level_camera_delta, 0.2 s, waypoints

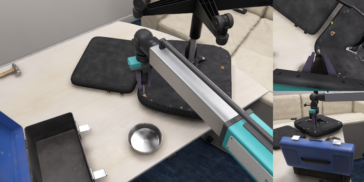R 3 923 826, 0 100 0, 97 0 26, 32. Camera 1070, -3 76 65, 100 3 0

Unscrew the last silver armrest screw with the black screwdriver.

R500498500500549500468
